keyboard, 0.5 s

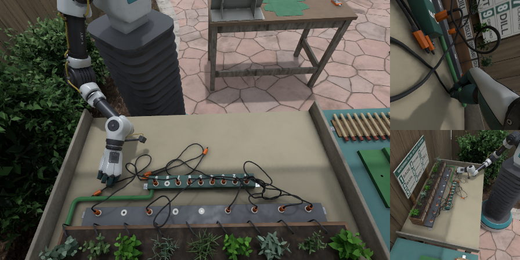R -360 742 265, -45 79 -42, 33 -29 -90, 0, tips 13 44 125, 19 52 126, 6 44 69, -10 40 61, -21 40 55. Base. Camera 758, -4 83 56, 100 4 0

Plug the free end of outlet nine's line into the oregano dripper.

> a5 r1 w43 thumb 0 -5 2 index 0 5 2 middle 0 1 -2 ring 0 1 -1 little -1 1 -2
